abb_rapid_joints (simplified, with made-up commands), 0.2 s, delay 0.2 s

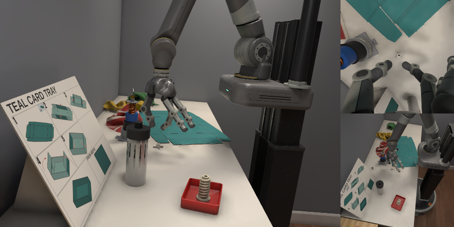R joints -15 23 0 136 -6 25 -140, 414 92 96, -1 0 -100, -85 53 1, 26, tips 0 -26 176, 30 124 157, 0 23 178, -30 125 157. Torso joints 879. Camera 456 1182 405, -8 -97 -24, -100 6 8
MoveAbsJ [-14.7,23.0,-0.3,135.6,-6.0,25.2,-140.0], v10, fine, tool0;
g_MoveTo 25.6;
Set_thumb [0.0,-25.7,175.9];
Set_index [30.3,124.1,157.0];
Set_middle [0.0,23.2,178.0];
Set_ring [-30.3,124.5,157.2];
Set_torso [878.7];

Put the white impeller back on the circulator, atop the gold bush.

MoveAbsJ [-15.1,28.6,0.2,136.3,-4.4,17.3,-136.9], v150, fine, tool0;
g_MoveTo 25.7;
Set_thumb [0.0,-25.9,175.9];
Set_index [30.3,123.7,157.2];
Set_middle [0.0,22.9,177.8];
Set_ring [-30.3,124.1,157.7];
